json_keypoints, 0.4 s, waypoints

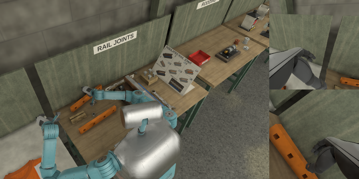R 756 -19 99, 44 -15 -89, 87 31 38, 40, tips 15 19 124, 23 74 125, 7 75 125. L 550 332 304, 45 -54 -71, -77 -64 0, 83, tips 15 3 125, 24 -95 126, 6 -96 125. Base. Camera -234 436 1329, 48 -48 -74, -64 -76 8
{"right": {"points": [703.2, -1.1, 205.6, 729.8, -27.9, 87.9, 782.1, -9.6, 110.7], "thumb": [15.3, 19.5, 123.9], "index": [23.4, 74.2, 125.5], "middle": [6.5, 74.5, 125.1]}, "left": {"points": [495.6, 396.9, 388.8, 510.2, 298.6, 304.0, 589.3, 365.0, 303.5], "thumb": [15.3, 2.5, 124.5], "index": [24.3, -95.1, 125.9], "middle": [5.9, -96.3, 125.2]}, "base": [0.0, 0.0, 0.000]}

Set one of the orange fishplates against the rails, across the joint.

{"right": {"points": [718.4, -5.9, 144.3, 744.9, -32.5, 26.4, 797.3, -14.2, 49.4], "thumb": [15.4, 19.2, 124.0], "index": [23.4, 74.4, 125.5], "middle": [6.6, 74.2, 125.1]}, "left": {"points": [495.6, 396.8, 388.7, 510.6, 298.9, 303.9, 589.0, 364.7, 303.5], "thumb": [15.3, 1.7, 124.4], "index": [24.3, -95.3, 125.9], "middle": [6.0, -96.1, 125.2]}, "base": [-0.1, 0.0, 0.000]}
